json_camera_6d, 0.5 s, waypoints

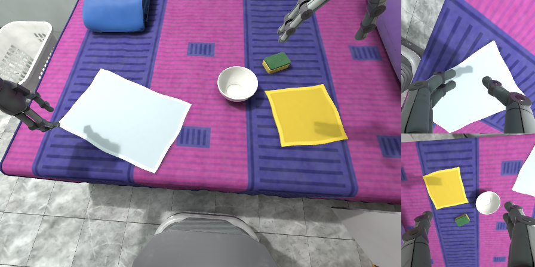R 239 -199 330, 4 35 94, -100 -5 6, 126, tips 0 -75 146, 12 74 147, -12 74 147. L -472 -52 529, 8 36 93, -44 -82 36, 48, tips 0 35 146, 12 -30 147, -12 -30 147. Camera 599, -3 -35 -94
{"right": {"position": [0.239, -0.199, 0.330], "rotation": [-0.066, 0.937, -0.344, -0.997, -0.049, 0.057], "gripper": 0.126, "thumb": [0.000, -0.075, 0.146], "index": [0.012, 0.074, 0.147], "middle": [-0.012, 0.074, 0.147]}, "left": {"position": [-0.472, -0.052, 0.529], "rotation": [-0.894, 0.438, -0.093, -0.440, -0.822, 0.362], "gripper": 0.048, "thumb": [0.000, 0.035, 0.146], "index": [0.012, -0.030, 0.147], "middle": [-0.012, -0.030, 0.147]}}

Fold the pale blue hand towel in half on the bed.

{"right": {"position": [0.240, -0.200, 0.330], "rotation": [-0.066, 0.937, -0.343, -0.997, -0.049, 0.056], "gripper": 0.126, "thumb": [0.000, -0.075, 0.146], "index": [0.012, 0.074, 0.147], "middle": [-0.012, 0.074, 0.147]}, "left": {"position": [-0.538, -0.064, 0.588], "rotation": [-0.457, 0.843, -0.285, -0.884, -0.396, 0.247], "gripper": 0.047, "thumb": [0.000, 0.033, 0.146], "index": [0.012, -0.032, 0.147], "middle": [-0.012, -0.032, 0.147]}}
